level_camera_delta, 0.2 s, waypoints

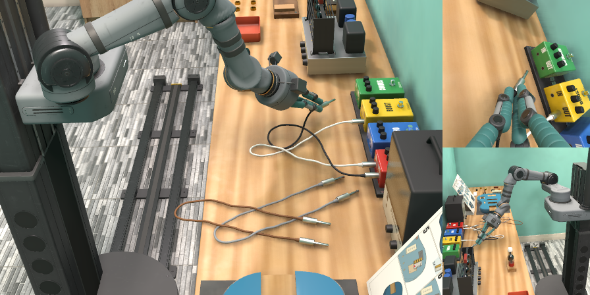R 198 835 1306, 65 62 45, 51 -79 34, 8. Base. Camera 884, -4 59 81, 100 6 0

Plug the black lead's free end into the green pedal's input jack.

R505480516500516500493 B500500500
